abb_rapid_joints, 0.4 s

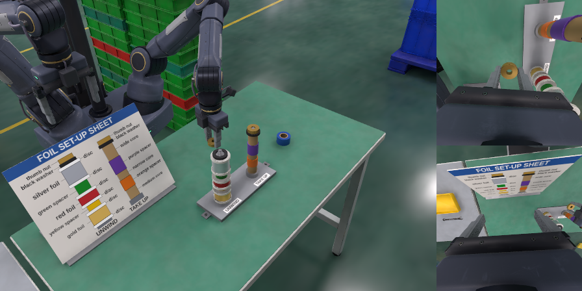R joints 5 2 21 83 -20 101 14, 372 -246 1215, 0 0 -100, 0 100 0, 110. L joints 11 43 41 94 131 -70 130, 481 107 950, 0 0 -100, 99 -15 0, 36. Torso joints 513. Base. Camera 1154 -540 1699, -55 54 -64, 73 68 -4
T_ROB_R: MoveAbsJ [4.7,1.9,21.1,82.9,-20.2,100.5,13.8], vmax, fine, tool0;
T_ROB_R: g_MoveTo 110.0;
T_ROB_L: MoveAbsJ [11.0,43.1,41.0,93.9,131.2,-70.0,130.3], vmax, fine, tool0;
T_ROB_L: g_MoveTo 36.1;
Set_torso [513.2];
Set_base [0.0,0.0,0.0];

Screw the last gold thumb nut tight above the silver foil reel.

T_ROB_L: MoveAbsJ [0.0,46.0,38.4,73.1,136.0,-83.6,140.3], vmax, fine, tool0;
T_ROB_L: g_MoveTo 26.3;
Set_base [0.1,0.0,0.0];
